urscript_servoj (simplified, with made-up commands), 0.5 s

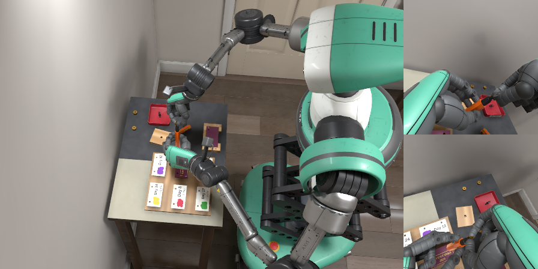R joints 74 33 -67 111 53 -97 119, 498 -28 847, -9 48 -87, 67 -62 -41, 0, tips 18 37 106, 19 53 108, 7 45 63, -10 42 56, -22 42 51. L joints 28 44 -45 121 18 -31 99, 497 1 820, 15 -87 -46, -98 -17 0, 10, tips 15 -31 126, 24 -57 126, 5 -56 126, -10 -43 57, -21 -39 54. Torso joints 181. Base. Camera 381 687 1988, 3 -52 -85, -99 -11 4
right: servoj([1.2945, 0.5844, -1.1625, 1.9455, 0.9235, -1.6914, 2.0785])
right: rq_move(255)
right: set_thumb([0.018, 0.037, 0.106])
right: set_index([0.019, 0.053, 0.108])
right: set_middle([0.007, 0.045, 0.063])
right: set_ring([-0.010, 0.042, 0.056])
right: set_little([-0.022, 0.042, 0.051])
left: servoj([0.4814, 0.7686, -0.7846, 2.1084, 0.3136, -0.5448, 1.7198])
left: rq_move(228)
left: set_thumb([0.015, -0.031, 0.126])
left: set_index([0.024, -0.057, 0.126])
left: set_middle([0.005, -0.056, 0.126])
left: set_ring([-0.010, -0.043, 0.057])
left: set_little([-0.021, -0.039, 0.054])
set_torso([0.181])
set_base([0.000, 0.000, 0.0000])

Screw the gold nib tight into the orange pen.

right: servoj([1.3026, 0.4985, -1.1376, 1.8516, 0.9788, -1.8325, 2.2443])
right: set_thumb([0.019, 0.051, 0.098])
right: set_index([0.022, 0.039, 0.098])
right: set_middle([0.007, 0.044, 0.063])
right: set_ring([-0.010, 0.042, 0.057])
right: set_little([-0.021, 0.042, 0.051])
left: rq_move(255)
left: set_thumb([0.017, -0.056, 0.117])
left: set_index([0.021, -0.047, 0.122])
left: set_middle([0.005, -0.044, 0.119])
left: set_ring([-0.010, -0.042, 0.057])
set_base([0.000, 0.000, -0.0002])
